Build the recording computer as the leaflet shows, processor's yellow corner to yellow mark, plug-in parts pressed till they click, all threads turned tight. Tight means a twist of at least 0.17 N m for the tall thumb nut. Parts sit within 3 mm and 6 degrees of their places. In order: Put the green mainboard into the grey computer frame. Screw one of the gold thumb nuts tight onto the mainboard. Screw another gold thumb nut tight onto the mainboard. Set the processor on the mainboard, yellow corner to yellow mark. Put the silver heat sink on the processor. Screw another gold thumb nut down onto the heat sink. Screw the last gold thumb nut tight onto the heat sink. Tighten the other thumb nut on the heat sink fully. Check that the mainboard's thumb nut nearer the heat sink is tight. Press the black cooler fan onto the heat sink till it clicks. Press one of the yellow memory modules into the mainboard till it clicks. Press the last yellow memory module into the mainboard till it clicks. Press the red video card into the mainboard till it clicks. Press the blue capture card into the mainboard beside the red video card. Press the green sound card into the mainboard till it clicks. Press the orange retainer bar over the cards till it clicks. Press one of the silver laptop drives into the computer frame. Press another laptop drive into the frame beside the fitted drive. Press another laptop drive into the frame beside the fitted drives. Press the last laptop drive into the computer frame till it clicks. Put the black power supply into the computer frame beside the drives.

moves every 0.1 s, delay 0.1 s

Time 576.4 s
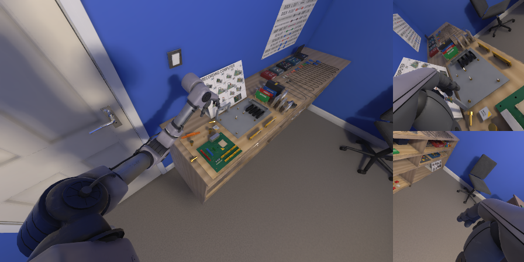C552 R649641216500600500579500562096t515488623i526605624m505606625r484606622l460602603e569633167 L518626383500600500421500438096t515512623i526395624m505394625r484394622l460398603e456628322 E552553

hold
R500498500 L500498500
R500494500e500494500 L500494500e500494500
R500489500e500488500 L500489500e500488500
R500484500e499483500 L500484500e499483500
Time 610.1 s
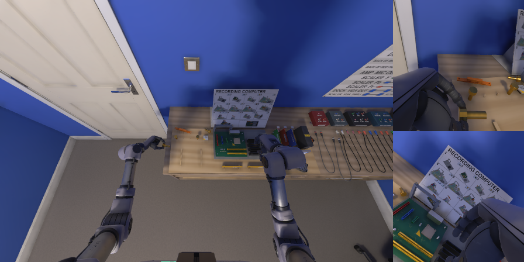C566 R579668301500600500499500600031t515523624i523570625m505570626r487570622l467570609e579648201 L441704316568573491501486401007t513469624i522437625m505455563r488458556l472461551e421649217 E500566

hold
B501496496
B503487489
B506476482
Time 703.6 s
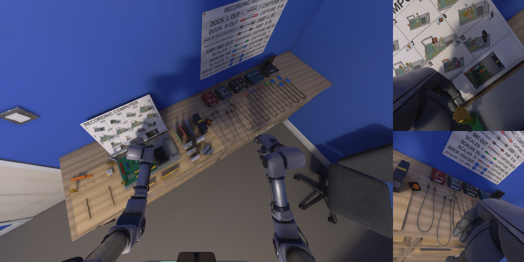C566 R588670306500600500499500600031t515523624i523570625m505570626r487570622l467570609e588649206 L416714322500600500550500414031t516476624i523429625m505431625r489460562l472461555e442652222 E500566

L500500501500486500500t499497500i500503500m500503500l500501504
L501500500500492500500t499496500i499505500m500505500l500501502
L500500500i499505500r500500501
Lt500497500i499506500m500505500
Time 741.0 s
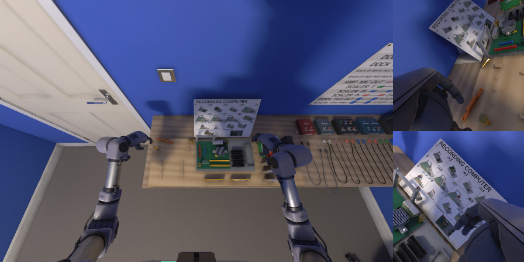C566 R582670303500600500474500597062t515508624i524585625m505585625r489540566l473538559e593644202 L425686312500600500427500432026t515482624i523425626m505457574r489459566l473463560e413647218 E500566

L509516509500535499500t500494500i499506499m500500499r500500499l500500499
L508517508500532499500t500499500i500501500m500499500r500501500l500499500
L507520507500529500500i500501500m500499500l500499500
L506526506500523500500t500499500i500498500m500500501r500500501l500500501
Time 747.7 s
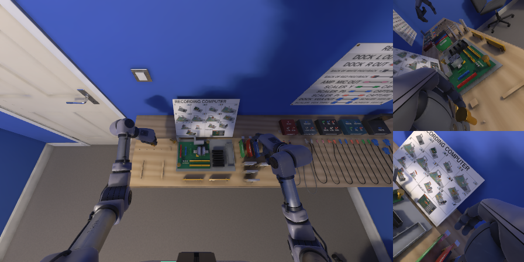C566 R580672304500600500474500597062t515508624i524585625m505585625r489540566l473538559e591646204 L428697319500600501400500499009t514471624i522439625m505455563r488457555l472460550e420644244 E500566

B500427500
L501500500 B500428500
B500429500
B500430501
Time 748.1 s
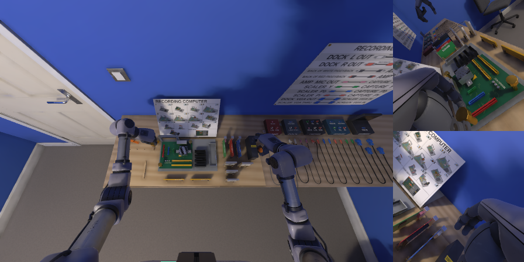C566 R584669302500600500474500596062t515508624i524585625m505585625r489540566l473538559e596644201 L433695316500600501400500499009t516471624i522439625m505455563r488457555l472460550e425641240 E500566

B500433501
B500438500
B500444500
B500450500
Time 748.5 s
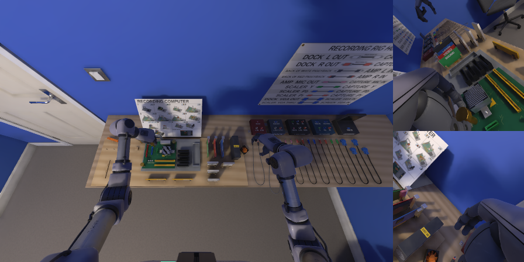C566 R587669300500600500475500597062t515508624i524585625m505585625r489540566l473538559e600644200 L436695317500600501400500501009t516471624i522439625m505455563r488457555l472460550e430641242 E500566

B500457501
Lt504474491 B500464500
B500473500
B500481500
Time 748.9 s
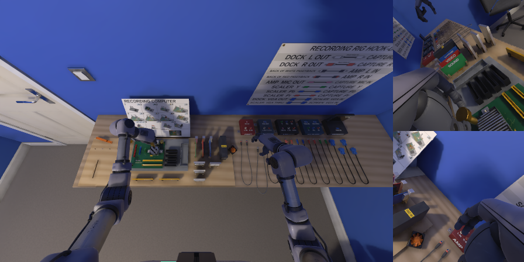C567 R584670300500600500473500596062t515508624i524585625m505585625r489540566l473538559e595645199 L432696313500600501400500499009t516471624i522439625m505455563r488457555l472460550e424643238 E500566

B500490500
hold
hold
hold
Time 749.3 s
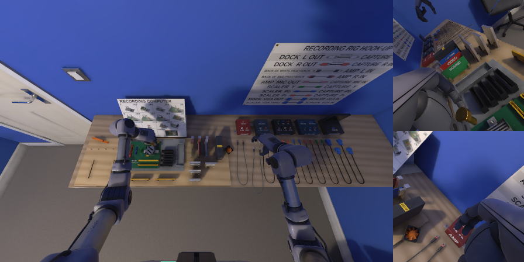C566 R583669303500600500474500596062t515508624i524585625m505585625r489540566l473538559e594643202 L431694317500600501400500499009t515471624i522439625m505455563r488457555l472460550e423641242 E500566

hold
hold
L499500500
L492502498
L483505496
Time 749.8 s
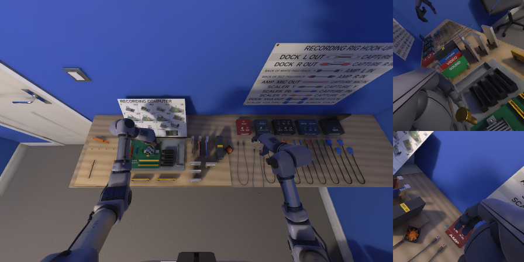C566 R583669303500600500474500596062t515508624i524585625m505585625r489540566l473538559e594643202 L431694317500600501400500499009t515471624i522439625m505455563r488457555l472460550e423641242 E500566

L471509492
L463511490501500500500
L462515490
L469517492
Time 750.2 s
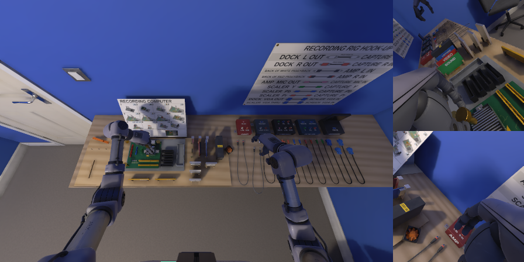C566 R583669303500600500474500596062t515508624i524585625m505585625r489540566l473538559e594643202 L420697314500600501400500499009t515471624i522439625m505455563r488457555l472460550e416639240 E500566

L483516496
L493514498
hold
L500502500
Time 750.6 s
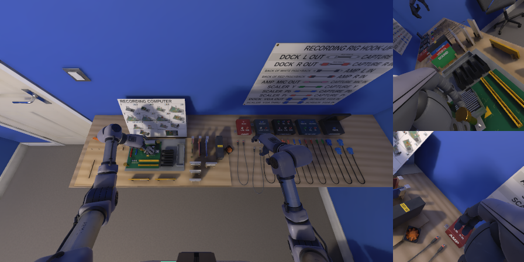C566 R583669303500600500474500596062t515508624i524585625m505585625r489540566l473538559e594643202 L411704312500600502400500499009t515471624i522439625m505455563r488457555l472460550e412637241 E500566

hold
hold
L501500500500501500500
hold
L500501501501500500500
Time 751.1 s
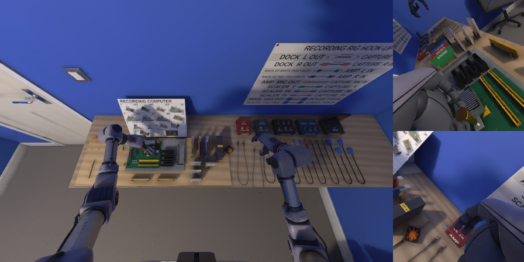C566 R583669303500600500474500596062t515508624i524585625m505585625r489540566l473538559e594643202 L411705312500600502400500499009t515471624i522439625m505455563r488457555l472460550e412637241 E500566

L500503501502500500500
L500505500
L500506500
L500505501
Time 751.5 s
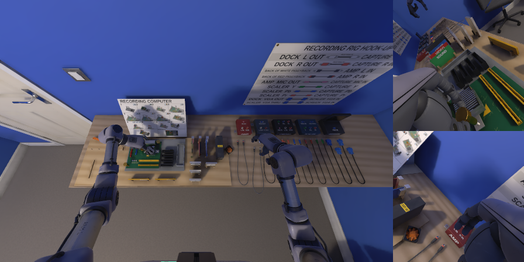C566 R583669303500600500474500596062t515508624i524585625m505585625r489540566l473538559e594643202 L411706312500600503400500500009t515471624i522439625m505455563r488457555l472460550e412638241 E500566

L500505500
L500506500
L500506499
L500506498
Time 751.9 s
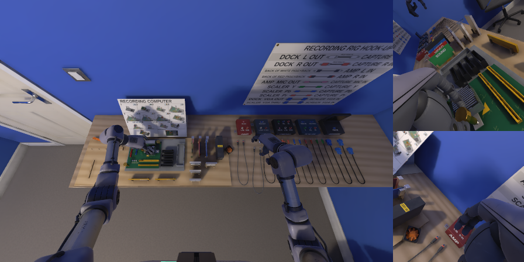C566 R583669303500600500474500596062t515508624i524585625m505585625r489540566l473538559e594643202 L411708313500600504400500500009t515471624i522439625m505455563r488457555l472460550e413637242 E500566

L500500498
hold
hold
hold
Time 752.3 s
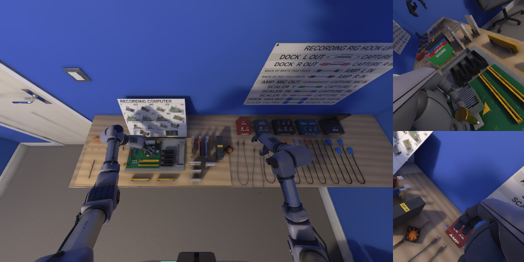C566 R583669303500600500474500596062t515508624i524585625m505585625r489540566l473538559e594643202 L411708312500600503400500500009t514471624i522439625m505455563r488457555l472460550e413637242 E500566

hold
hold
L499498499
L500495499
L500493501
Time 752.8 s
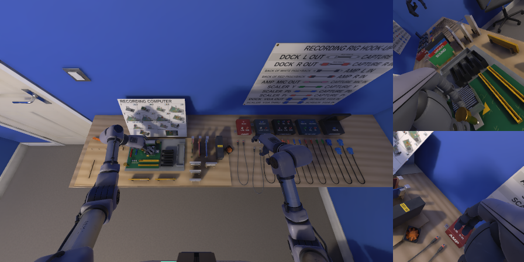C566 R583669303500600500474500596062t515508624i524585625m505585625r489540566l473538559e594643202 L411708312500600503400500500009t514471624i522438625m505455563r488457555l472460550e413637242 E500566

L500494502
L500496501
hold
hold
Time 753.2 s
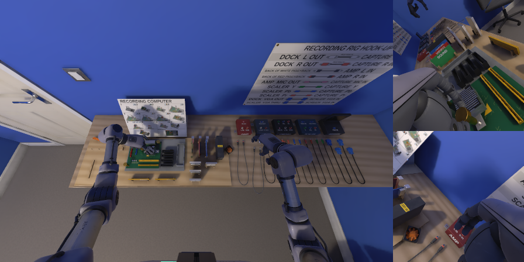C566 R583669303500600500474500596062t515508624i524585625m505585625r489540566l473538559e594643202 L411705313500600503400500500009t514471624i522438625m505455563r488457555l472460550e412637241 E500566

hold
hold
L500501500
L500502499500500501500
L500504499
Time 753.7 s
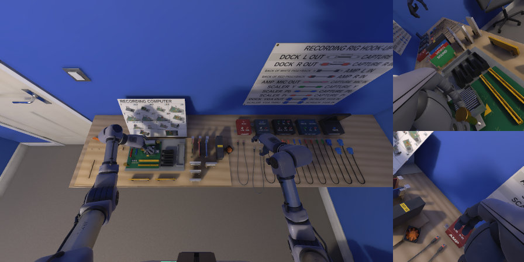C566 R583669303500600500474500596062t515508624i524585625m505585625r489540566l473538559e594643202 L411705312500600503400500500009t514471624i522438625m505455563r488457555l472460550e412637241 E500566

L500506499
L500506500
L500506500
L500505500
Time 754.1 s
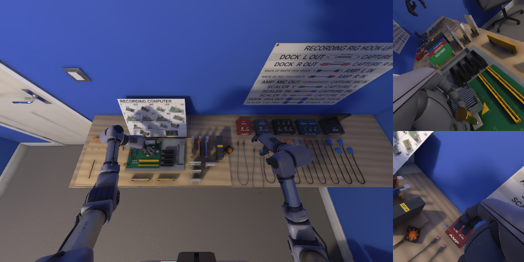C566 R583669303500600500474500596062t515508624i524585625m505585625r489540566l473538559e594643202 L411708312499600503400499500009t514471624i522438625m505455563r488457555l472460550e413638242 E500566

L500504500
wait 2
L500501500t504480493i498520492
Lt502492498i499508498
Lt500501500i500499500
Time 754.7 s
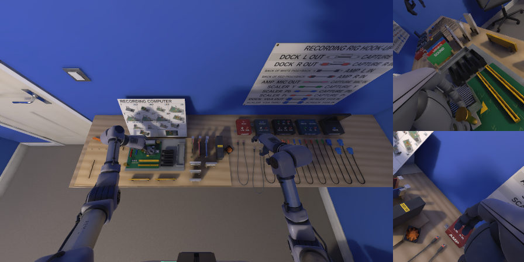C566 R583669303500600500474500596062t515508624i524585625m505585625r489540566l473538559e594643202 L411709312499600503400499500010t515471624i522438626m505455563r488457555l472460550e413637242 E500566

hold
Lt500501500
Li500499500
Lt500502500i500498500
Lt501506500i501493500m500501503r500501503l500501502
Lm500500506r500501505l500501504
Lt500503500i500496500m500500506r500501505l500501505
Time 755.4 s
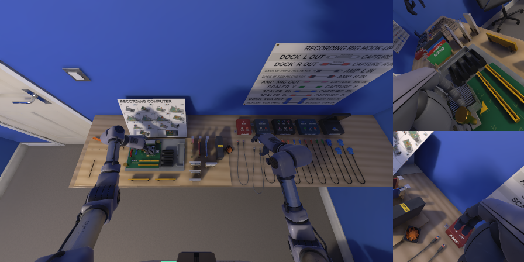C566 R583669303500600500474500596062t515508624i524585625m505585625r489540566l473538559e594643202 L411709312499600503400499500017t515477624i522432626m505456565r488458557l472460551e413637242 E500566

L500500500500498500500m500500506r500501505l500501505
L499500500500480500500t500499500m500501505r500501505l500501504
L497500500499458500500r500501504l500501504
L497500498499445500500m500500502r500501503
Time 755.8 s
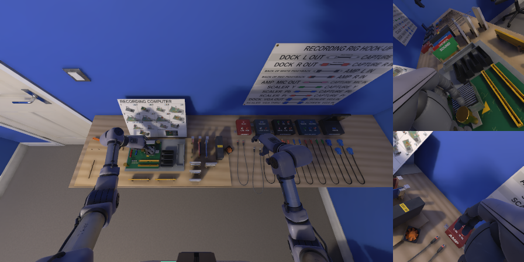C566 R583669303500600500474500596062t515508624i524585625m505585625r489540566l473538559e594643202 L411709312499600503401499490020t515478624i523430626m505456572r489459563l473462557e412639239 E500566

L499499499501444499500
L500500499501442499500m500500501
L500500499501443499500
L500500499501443500500
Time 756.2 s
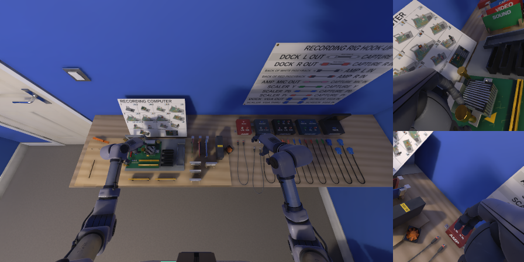C566 R583669303500600500474500596062t515508624i524585625m505585625r489540566l473538559e594643202 L410709312498600499447498415019t515477624i523430626m505457574r489460566l473462560e412645217 E500566

L500499499501443501500
L501499499501443501500
L502499500502443501500
L502500499501443501500
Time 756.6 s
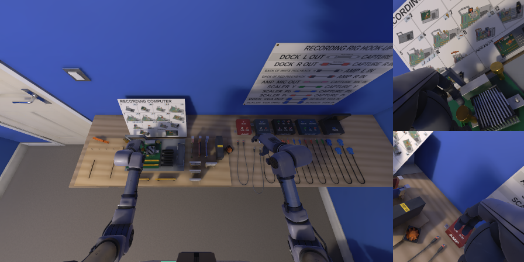C566 R583669303500600500474500596062t515508624i524585625m505585625r489540566l473538559e594643202 L410709311500600498526499403019t515477624i523430626m505457574r489460566l473462560e427650209 E500566

L502500500501444501500
L501500500501442501500
L502500500500443501500
L502499500500442501500
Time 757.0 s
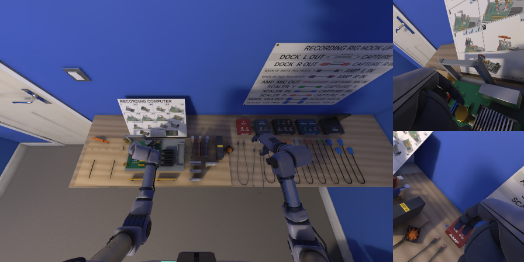C566 R583669303500600500474500596062t515508624i524585625m505585625r489540566l473538559e594643202 L410709310501600500588499453019t515477624i523430626m505457574r489460566l473462560e443651216 E500566

L502498501500446502500t500499500i500502500
L501498500499465502500t500496500i500505500
L501499500499486501500t500496500i500505500
Lt500496500i500506500
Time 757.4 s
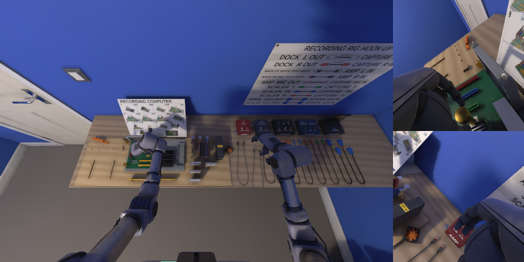C566 R583669303500600500474500596062t515508624i524585625m505585625r489540566l473538559e594643202 L411709311500600501599500513015t515475624i522433626m505457574r489460566l473462560e448648233 E500566

L500500500500502500500t500496500i500506500
L499500501500522500500i500501500
L499501500499545500500t500496500
L499501499499558500500i499507498
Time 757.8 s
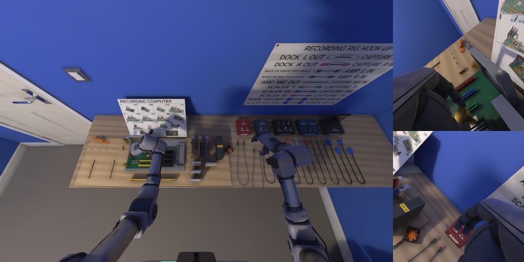C566 R583669303500600500474500596062t515508624i524585625m505585625r489540566l473538559e594643202 L411709311500600500600500493011t515472624i522435626m505457574r489460566l473462560e448648231 E500566

L498500500500561500500t501492498i499514496m500500497r500500497l500500498
L498499501501561499500t501488496i498518494
L499500501501561499500t501487496m500500497r500500497l500500497
L499499501501561499500m500500497r500500497
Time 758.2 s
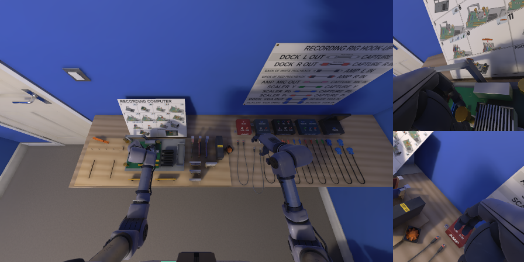C566 R583669303500600500474500596062t515508624i524585625m505585625r489540566l473538559e594643202 L410709311500600499558499419009t515471624i522437626m505457572r489460563l473462558e440652213 E500566

L499499501501559499500i499515495m500500497l500500498
L499499501501559499500m500500497r500500497l500500498
L500499501500560499500m500500497r500499497l500500498
L500499501500560499500
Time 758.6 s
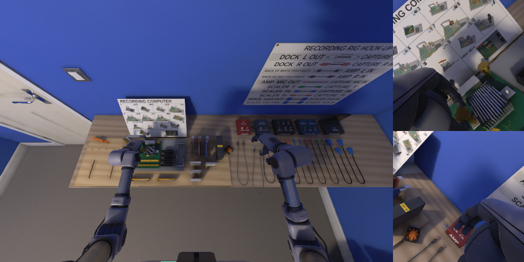C566 R583669303500600500474500596062t515508624i524585625m505585625r489540566l473538559e594643202 L410709312499600499477499403009t514471624i522437626m505457568r489460560l473462555e421649210 E500566

L500499501500560499500m500500497r500499498l500499498
L500499501500561499500
L500499501499562499500m500500497r500499498l500499498
L500499501499561499500
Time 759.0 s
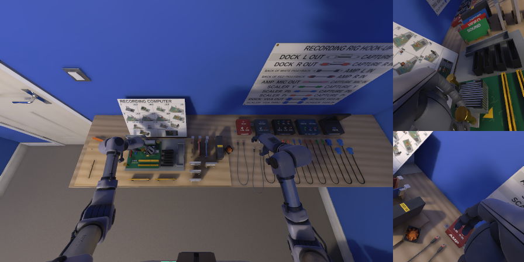C566 R583669303500600500474500596062t515508624i524585625m505585625r489540566l473538559e594643202 L411710312499600500411499455009t515470624i522437626m505456565r488459557l473461553e410642226 E500566

L501499501499561499500t502489497i499514495m500499499r500499499l500499499
L501498500499544499500t501495499i500506498
Lt500501500i500501500m500500501r500501501l500500501
L499499500499488501500i500499500r500501501l500501501
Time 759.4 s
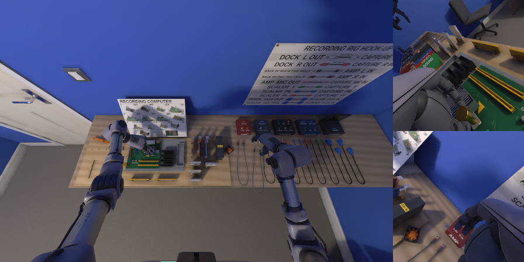C566 R583669303500600500474500596062t515508624i524585625m505585625r489540566l473538559e594643202 L411709312500600501403500525010t515471624i522436626m505456563r488458556l472460552e417633252 E500566

L498500501499459501500t499501500
L497500499500444500500i500499500
L498500498501439500500t500502500i500499500
L499500498501438500500t500504500i500497500
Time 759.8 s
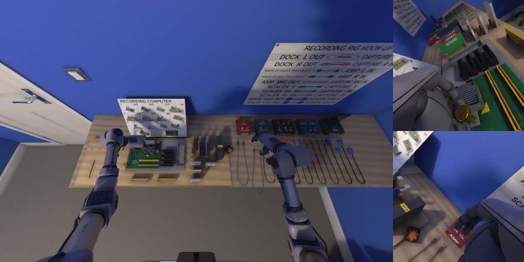C566 R583669303500600500474500596062t515508624i524585625m505585625r489540566l473538559e594643202 L410709312499600499405499468012t514472624i522433626m505456564r488458557l473461553e412639238 E500566

L499500498501437499500t500502500i500497499
L500500499502438499500t500501500i500498499
L501499499502440500500m500501504r500501503l500501503
L501499499502442501500t500501500m500500506r500501505l500501504
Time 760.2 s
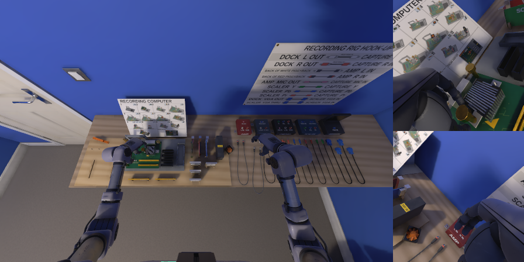C566 R583669303500600500474500596062t515508624i524585625m505585625r489540566l473538559e594643202 L410709312500600499466499406016t514475624i522431625m505456564r488459557l473461553e414646214 E500566

L501499499501442501500i500501500m500500506r500501506l500501505
L501500498501440501500m500500506r500500505
L502500499501440501500m500500504r500500504l500500502
L502500499500439502500t501500500l500500501
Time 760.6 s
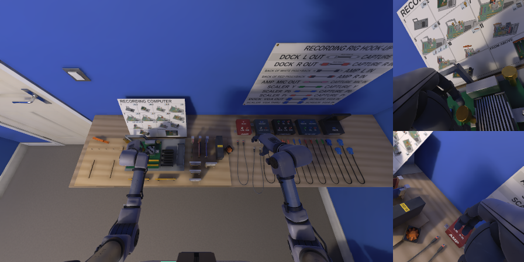C566 R583669303500600500474500596062t515508624i524585625m505585625r489540566l473538559e594643202 L410709311501600500548499412016t514475624i522431625m505457572r489460564l473462558e432651209 E500566

L502500500500439502500l500500501
L502499500500438502500t501497500i500503500m500500501
L502499500499440501500t500496500i500504500
L502498501499452501500t500496500i500504500
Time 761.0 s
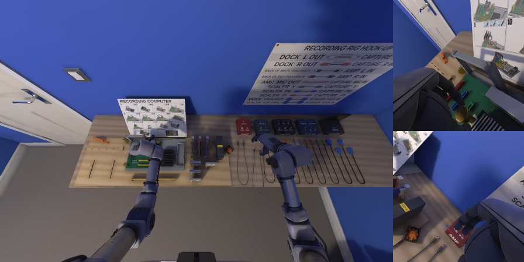C566 R583669303500600500474500596062t515508624i524585625m505585625r489540566l473538559e594643202 L411709310501600501596499470015t515475624i522432625m505457574r489460566l473462559e446650222 E500566

L501498501499475502500t500496500i500504500
Li500500501
Lt500499500i500501500
Lt500494499i499506498m500500499r500500499l500500499
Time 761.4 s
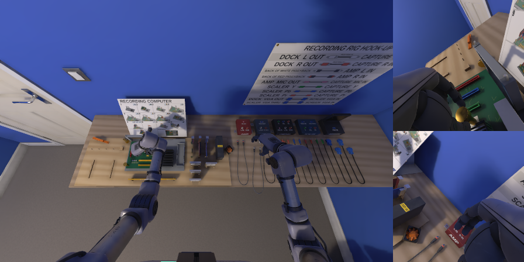C566 R583669303500600500474500596062t515508624i524585625m505585625r489540566l473538559e594643202 L411709311500600500599500514011t515472624i522435626m505457574r489460566l473462559e448647234 E500566

Lt501489497i499512496m500500497r500500497l500500497
Lt501486496i499514495
Lm500500497r500500497l500500498
Lt501486496i499514495m500500497r500500497l500500498
L499500499m500500497l500500498
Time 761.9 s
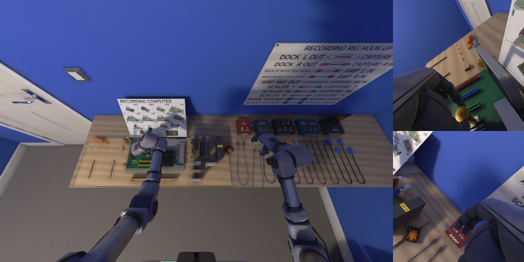C566 R583669303500600500474500596062t515508624i524585625m505585625r489540566l473538559e594643202 L411709311500600500599500514008t515470624i522437625m505457571r489460562l473462556e448647234 E500566

Lm500500497r500500497l500500498
hold
Lm500500497r500499497l500499498
hold
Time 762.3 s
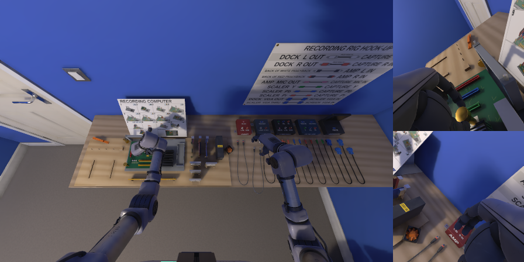C566 R583669303500600500474500596062t515508624i524585625m505585625r489540566l473538559e594643202 L411709311500600500599500514008t515470624i522437625m505457567r489460559l473462554e448647234 E500566

L499500499500504500500m500500497r500499498l500499498
L499501499500525499500
L498501499500547499500
L498500499500559500500t503486496m500499499r500499499l500499499
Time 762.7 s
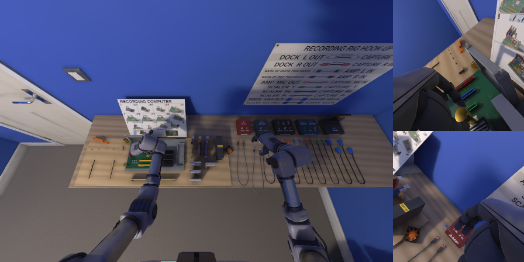C566 R583669303500600500474500596062t515508624i524585625m505585625r489540566l473538559e594643202 L411709311500600500600500500008t514470624i522437625m505457564r488458556l473461552e448648230 E500566

L498500499500562501500
L497501499501562500500
L498501500501562500500
L498500500501561500500
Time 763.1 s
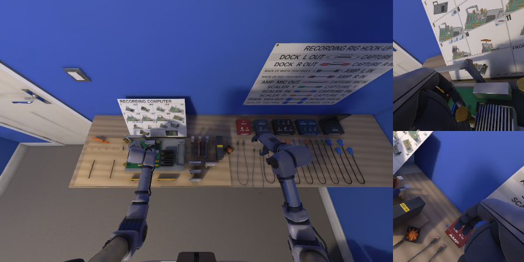C566 R583669303500600500474500596062t515508624i524585625m505585625r489540566l473538559e594643202 L410709311500600499557499418009t515470624i522437625m505456563r488457556l472460551e439652212 E500566

L498500500500560499500
L498500501500558499500
L499500501500558499500
L499500501500561499500
